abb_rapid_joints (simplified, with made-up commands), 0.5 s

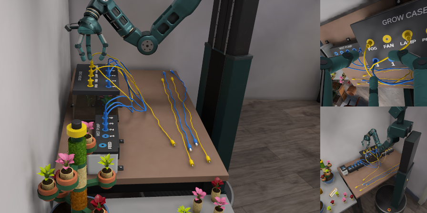R joints 25 31 107 43 -104 162, 520 -85 1041, 3 28 -96, -92 -36 -14, 62, tips 0 -39 152, 34 20 152, -34 20 152. Torso joints 722. Base. Camera 954 1228 1529, -46 -77 -45, -88 47 8
MoveAbsJ [25.4,30.9,107.2,43.5,-103.8,161.9], v10, fine, tool0;
g_MoveTo 61.9;
Set_thumb [0.0,-39.4,152.5];
Set_index [33.9,19.6,152.4];
Set_middle [-33.8,19.5,152.2];
Set_torso [721.9];
Set_base [0.0,0.0,0.0];

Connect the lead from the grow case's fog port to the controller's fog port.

MoveAbsJ [22.4,22.5,125.3,58.2,-107.3,160.9], v200, fine, tool0;
g_MoveTo 37.3;
Set_thumb [0.0,-25.4,152.5];
Set_index [22.8,13.0,152.4];
Set_middle [-22.7,12.9,152.2];
